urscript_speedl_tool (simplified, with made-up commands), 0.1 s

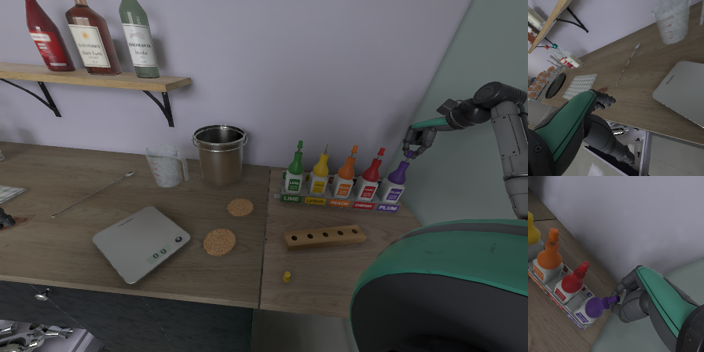R 488 243 543, 1 100 2, -19 -2 98, 0, tips 11 36 123, 17 57 125, 7 45 63, -10 43 56, -22 41 51. L -472 321 216, 0 100 0, 58 0 -81, 96, tips 15 12 123, 21 -106 124, 4 -106 125, -13 -107 122, -28 -104 102. Base. Head -36 29. Camera 474, 4 55 83, 100 -7 0

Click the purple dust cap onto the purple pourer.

right: speedl(in_tool([0.016, 0.006, -0.072, -0.07, -0.04, -0.01]), a=5)
right: rq_move(255)
right: set_thumb([0.000, 0.000, 0.000])
right: set_index([0.000, 0.000, 0.000])
right: set_middle([0.000, 0.000, 0.000])
right: set_ring([0.000, 0.000, 0.000])
right: set_little([0.000, 0.000, 0.000])
left: speedl(in_tool([0.000, 0.000, 0.000, 0.00, 0.00, 0.00]), a=5)
left: rq_move(0)
left: set_thumb([0.000, 0.000, 0.000])
left: set_index([0.000, 0.000, 0.000])
left: set_middle([0.000, 0.000, 0.000])
left: set_ring([0.000, 0.000, 0.000])
left: set_little([0.000, 0.000, 0.000])
set_base([0.000, 0.000, 0.00])
set_head([0.00, 0.00])
